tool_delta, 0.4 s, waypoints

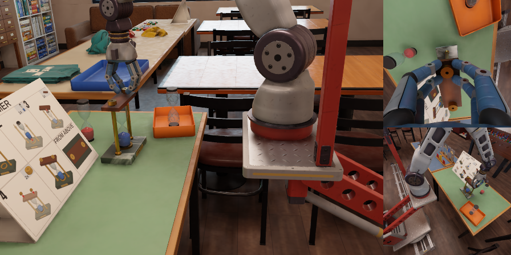R -227 352 1174, 0 100 0, 96 0 -29, 18, tips 19 -17 146, 18 17 147, -18 17 146, -18 -17 146. Base. Camera 1337, -1 39 92, 100 3 0

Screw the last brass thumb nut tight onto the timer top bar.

R500500500500500425499t500501500i500500500m500500500r500500500 B500500500
